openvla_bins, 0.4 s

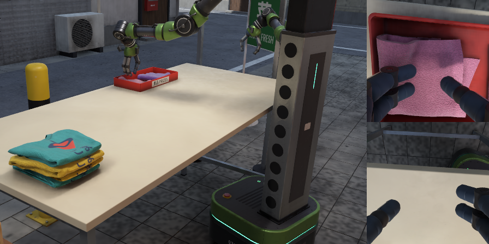R 397 -434 2537, -23 96 15, 89 27 -36, 62, tips 0 -40 145, 12 39 147, -12 38 147. L -267 -259 2173, -3 93 37, 55 -29 79, 27, tips 0 23 146, 12 -21 147, -12 -22 147. Base. Camera 603, 4 -94 -35

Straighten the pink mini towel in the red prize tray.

128 128 128 128 128 128 125 128 128 128 128 128 128 128 128 128 133 101 122 128 128 128 89 128 134 128 128 122 128 128 122 128 128 128 128
